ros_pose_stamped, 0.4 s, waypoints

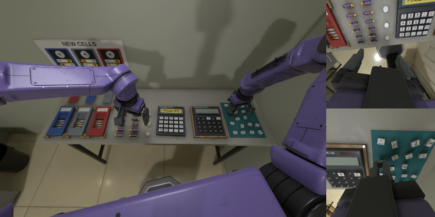R 433 -471 46, 0 0 -100, -1 -100 0, 15. L 408 44 182, 0 0 -100, -50 -87 0, 94. Base. Camera 120 -15 649, 55 -12 -83, -21 -98 0
right_pose: {position: {x: 0.4327, y: -0.4715, z: 0.0465}, orientation: {x: 1.000, y: -0.006, z: 0.001, w: 0.001}}
right_gripper: {position: 0.0147}
left_pose: {position: {x: 0.4084, y: 0.0439, z: 0.1815}, orientation: {x: 0.966, y: -0.259, z: -0.002, w: 0.001}}
left_gripper: {position: 0.0940}
base: {forward: 0.0000, left: 0.0000, turn_left: 0.000}

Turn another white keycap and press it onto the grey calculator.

right_pose: {position: {x: 0.3842, y: -0.4102, z: 0.0665}, orientation: {x: 0.921, y: 0.389, z: -0.002, w: -0.001}}
right_gripper: {position: 0.0000}
left_pose: {position: {x: 0.4085, y: 0.0431, z: 0.1819}, orientation: {x: 0.967, y: -0.255, z: -0.002, w: 0.001}}
base: {forward: 0.0003, left: 0.0000, turn_left: -0.001}
